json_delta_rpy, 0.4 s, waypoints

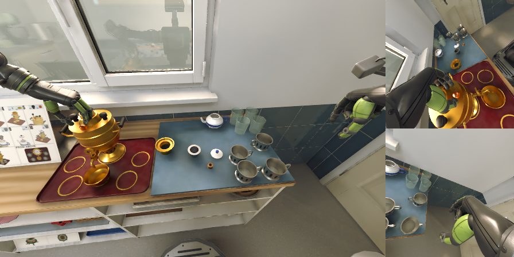R 341 -441 303, -1 -1 -100, 88 -48 0, 38, tips 15 10 124, 15 84 125, 6 43 74, -10 40 66, -22 39 60. L 500 354 254, 0 0 -100, -20 98 0, 31, tips 15 -24 125, 23 -70 125, 6 -70 125, -10 -40 62, -22 -40 56. Base. Head -6 42. Camera 104 -8 543, 74 -7 -67, -10 -100 0

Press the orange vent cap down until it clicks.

{"right": {"position": {"x": 0.0, "y": -0.1, "z": -0.1}, "rotation": {"roll": 0.1, "pitch": 0.0, "yaw": 0.0}, "grip": 0.40, "thumb": {"thumb_x": 0.0, "thumb_y": 0.1, "thumb_z": 0.0}, "index": {"index_x": 0.3, "index_y": -0.3, "index_z": 0.0}, "middle": {"middle_x": 0.0, "middle_y": 0.0, "middle_z": 0.1}, "ring": {"ring_x": 0.0, "ring_y": 0.1, "ring_z": -0.5}, "little": {"little_x": 0.2, "little_y": 0.0, "little_z": 0.1}}, "left": {"position": {"x": -0.3, "y": 0.0, "z": 22.5}, "thumb": {"thumb_x": -0.2, "thumb_y": 0.5, "thumb_z": 0.0}, "index": {"index_x": 0.3, "index_y": -0.4, "index_z": 0.0}, "middle": {"middle_x": 0.0, "middle_y": 0.1, "middle_z": 0.0}, "ring": {"ring_x": 0.1, "ring_y": -0.4, "ring_z": 2.9}, "little": {"little_x": 0.7, "little_y": 0.2, "little_z": 2.9}}, "base": {"forward": 0.0, "left": 0.1, "turn_left": 0.0}}
